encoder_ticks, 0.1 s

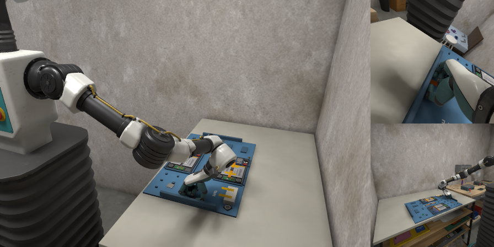R joints -9 61 72 95 -97 -110, 192 -532 4, -20 -2 -98, -8 100 0, 9, tips 18 30 106, 18 64 108, 6 43 74, -10 40 66, -21 39 60. Torso joints 458. Base. Camera -552 -793 682, 85 33 -40, 37 -93 0
1943,2743,2868,3128,948,794,9,18,30,106,18,64,108,6,43,74,-10,40,66,-21,39,60,458,0,0,2048

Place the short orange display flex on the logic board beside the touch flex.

1943,2743,2868,3128,949,793,4,18,35,106,19,59,108,6,44,74,-10,40,66,-21,39,60,458,0,0,2048
